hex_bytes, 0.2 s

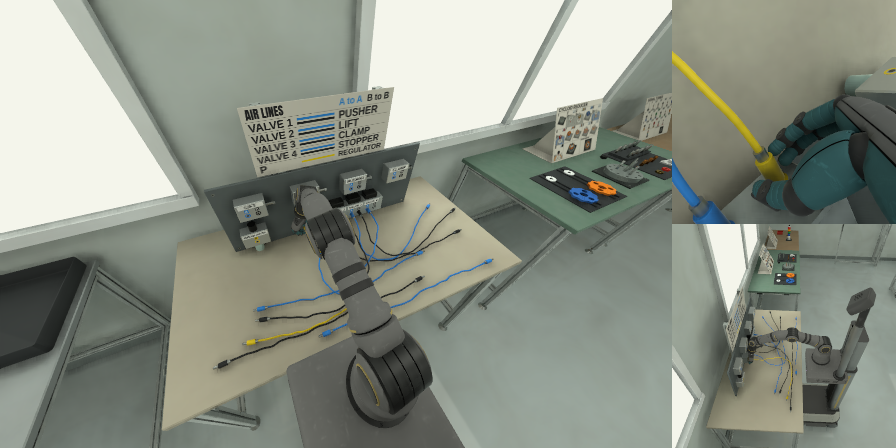R -123 677 626, 27 83 49, -80 48 -36, 23, tips 14 22 104, 20 57 106, 6 57 105. Base. Camera 759, 0 72 69, 100 0 0

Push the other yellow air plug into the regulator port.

80C8007BB800800800B77800800800800800800800800800800800800
